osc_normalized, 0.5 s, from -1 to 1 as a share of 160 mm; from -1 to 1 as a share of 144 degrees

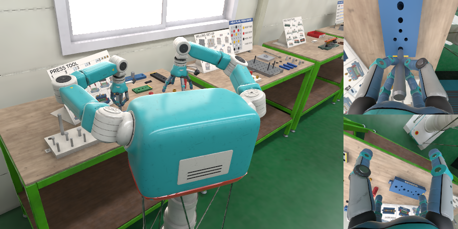R 404 -111 227, 0 0 -100, 0 100 0, 126, tips 0 -73 123, 72 0 123, 0 72 123, -72 0 123. L 504 160 121, 0 0 -100, -42 -91 0, 8, tips 0 12 123, 13 0 123, 0 -10 122, -9 0 122. Base. Camera -668 366 801, 78 -33 -53, -35 -93 7

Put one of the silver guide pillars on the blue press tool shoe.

[0.000, 0.000, 0.000, 0.000, 0.000, 0.000, -1.00, 0.000, 0.000, 0.000, 0.000, 0.000, 0.000, 0.000, 0.000, 0.000, 0.000, 0.000, 0.000, -0.002, 0.000, -0.031, -0.007, -0.005, 0.000, 1.00, 0.000, 0.000, 0.000, -0.006, 0.000, 0.000, 0.000, 0.000, 0.006, -0.003, 0.000, 0.006, 0.000, 0.000, 0.000]
